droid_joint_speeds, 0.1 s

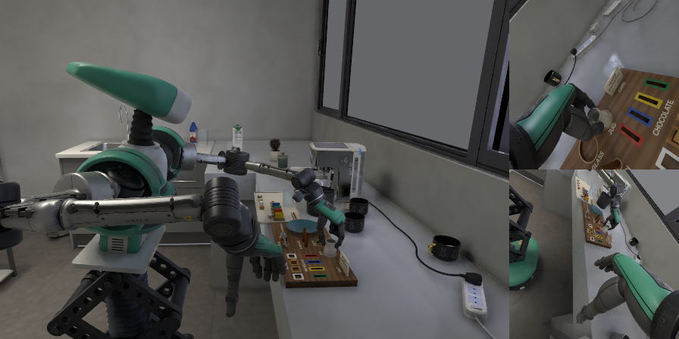R joints 70 116 -57 113 136 -74 -63, 330 -423 1041, 0 0 -100, 51 86 0, 96, tips 15 -12 123, 21 106 124, 4 106 125, -13 107 122, -28 104 102. L joints 84 25 -80 82 60 -59 29, 613 -2 908, 0 0 -100, -86 51 -1, 14, tips 15 -25 124, 15 -64 125, 7 -45 63, -10 -42 56, -22 -42 51. Torso joints 238. Base. Camera 306 -933 1395, 6 97 -25, 100 -6 1

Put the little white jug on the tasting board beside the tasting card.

[0.00, 0.00, 0.00, 0.00, 0.00, 0.00, 0.00, 0.00, 0.000, 0.000, 0.000, 0.000, 0.000, 0.000, 0.000, 0.000, 0.000, 0.000, 0.000, 0.000, 0.000, 0.000, 0.000, 0.01, 0.02, 0.00, 0.03, 0.00, -0.01, 0.01, 1.00, -0.007, 0.043, 0.010, -0.011, -0.039, 0.014, 0.000, 0.000, 0.000, 0.005, -0.015, -0.006, 0.000, 0.000, 0.000, 0.000, 0.000, 0.000, 0.00]
